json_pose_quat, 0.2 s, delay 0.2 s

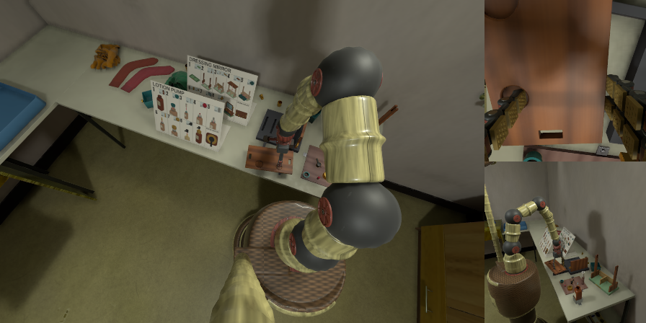R 461 2 71, -1 -8 -100, 99 -12 0, 93. Base. Head 2 67. Camera 36 194 985, 39 1 -92, 3 -100 0
{"arm": {"position": [0.461, 0.002, 0.071], "rotation": [0.028, 0.748, 0.662, -0.031], "gripper": 0.093}, "base": [0.000, 0.000, 0.000], "head": [0.028, 1.166]}

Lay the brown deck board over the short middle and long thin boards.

{"arm": {"position": [0.461, 0.002, 0.079], "rotation": [0.026, 0.748, 0.662, -0.030], "gripper": 0.083}}
